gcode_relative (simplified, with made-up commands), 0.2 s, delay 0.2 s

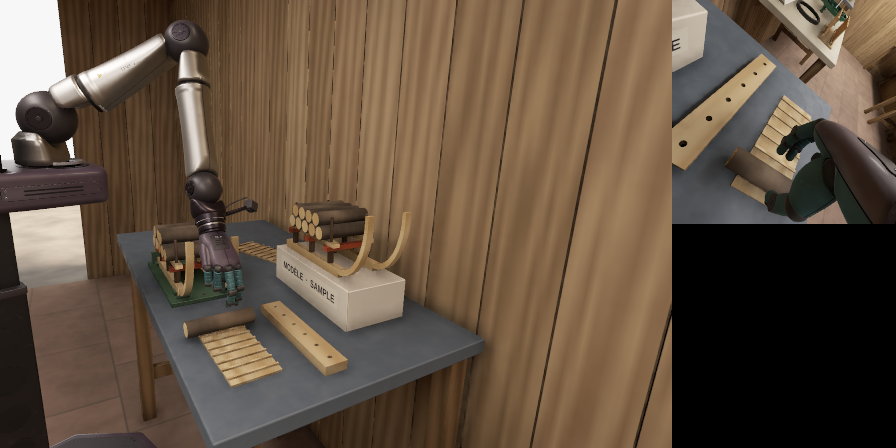R 240 -397 87, 3 10 -99, -29 -95 -11, 46, tips 15 16 124, 24 77 125, 7 77 126, -10 40 66, -21 39 60. Base. Camera -265 -1095 465, 76 60 -24, 63 -77 4

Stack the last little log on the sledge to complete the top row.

G91 G1 X0.9 Y-0.6 Z-24.5 A0.0 B0.0 C0.0 S33.3
M100 (thumb) 0.3 2.9 -0.2
M100 (index) -0.3 -2.7 0.0
M100 (middle) 0.0 -1.4 -0.3
M100 (ring) 0.0 0.0 -1.1
M100 (little) 0.0 0.0 -0.2
